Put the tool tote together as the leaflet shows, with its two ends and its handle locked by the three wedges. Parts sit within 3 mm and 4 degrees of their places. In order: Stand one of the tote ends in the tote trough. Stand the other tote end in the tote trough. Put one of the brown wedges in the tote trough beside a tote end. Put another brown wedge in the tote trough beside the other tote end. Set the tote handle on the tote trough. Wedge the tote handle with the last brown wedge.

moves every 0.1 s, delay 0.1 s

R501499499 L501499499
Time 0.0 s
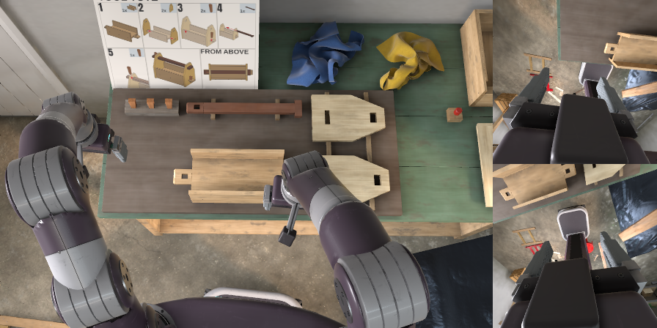C573 R521758304500600499600500491094e536651258 L417774337500600500600500490094e432667291

B505502502
B516507507
B530513514
B542518520
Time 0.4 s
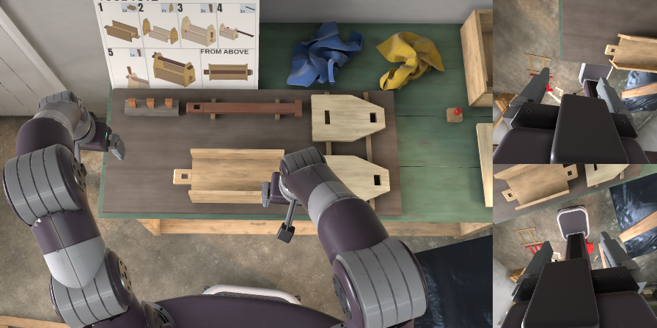C573 R519757307500600500600500492094e535651261 L415773339500600501600500491094e431667294

B548521522
L498502504 B548521522
B541518519
B530513514
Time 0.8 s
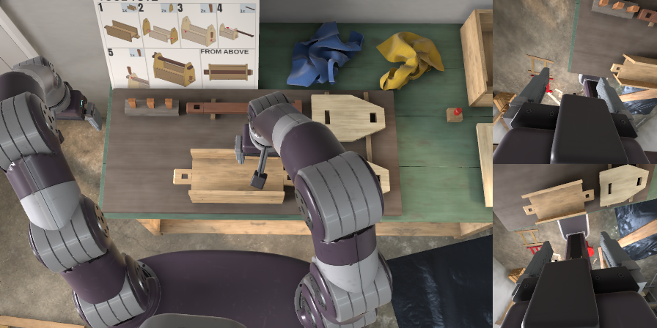C573 R505758332501600499600499499094e525651283 L399775357500600499600500498094e420667309

B515507507
hold
hold
hold
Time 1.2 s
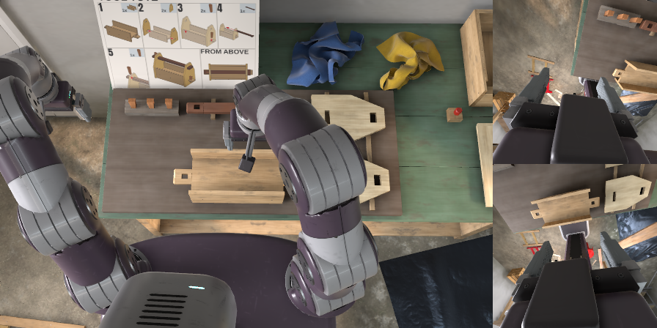C573 R502758336500600499600500500094e521650291 L395774359500600500600500500094e415666314

hold
hold
hold
hold
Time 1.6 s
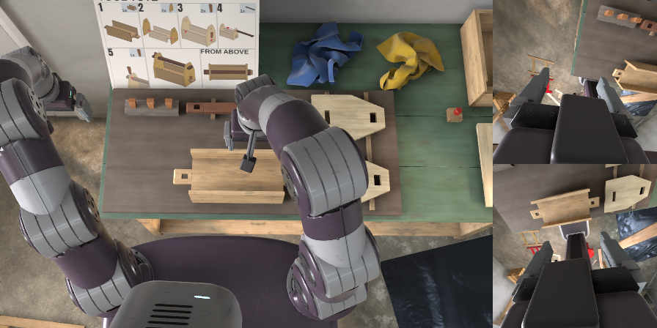C573 R501758337500600499600500500094e521651292 L395775360500600500600500500094e415667315

hold
hold
hold
R501501500 L501501500
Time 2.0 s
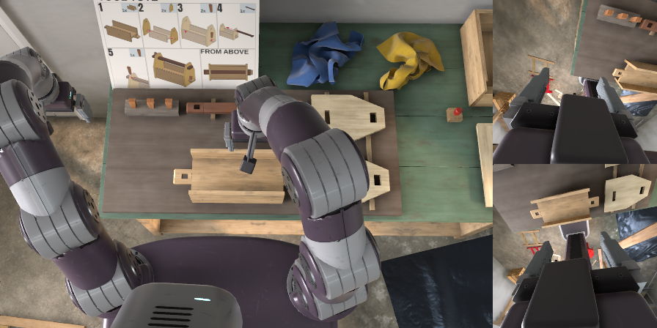C573 R502758336500600499600500500094e521651292 L396774359500600500600500500094e415667315

R501507500e500507500 L501507500e500507500
R501515499e500516500 L501514499e500516500
R501521498e500522500 L501521498e500522500
R500524498e499523502 L500523498e499524501
